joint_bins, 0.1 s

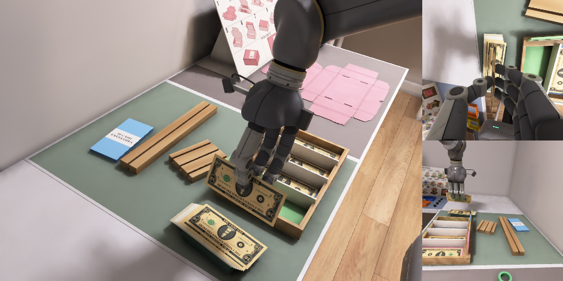R joints 13 0 6 121 2 70 63, 470 39 158, 6 30 -95, -17 -94 -31, 0, tips 0 -11 174, 30 11 178, 0 12 177, -30 11 178. Torso joints 599. Camera 330 522 602, 33 -73 -60, -87 -48 10

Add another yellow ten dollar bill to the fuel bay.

133 127 122 125 124 137 115 0 128 128 128 128 128 128 128 128 128 128 128 128 128
